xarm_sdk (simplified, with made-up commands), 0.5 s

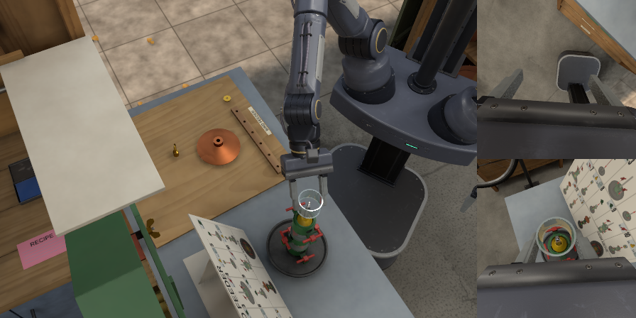R 597 -92 293, 47 44 -77, 68 -74 0, 56. L 423 282 301, 0 0 -100, 0 -100 0, 110. Base. Camera 1114 30 1306, -45 -27 -85, -53 85 0
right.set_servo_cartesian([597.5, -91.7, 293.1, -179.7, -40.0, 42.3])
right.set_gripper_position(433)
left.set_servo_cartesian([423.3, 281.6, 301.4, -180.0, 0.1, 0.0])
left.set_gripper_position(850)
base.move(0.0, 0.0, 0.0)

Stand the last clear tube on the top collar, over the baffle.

right.set_servo_cartesian([597.9, -92.3, 232.3, -179.8, -40.0, 42.3])
right.set_gripper_position(356)
left.set_servo_cartesian([423.6, 281.6, 301.3, -180.0, 0.1, 0.0])
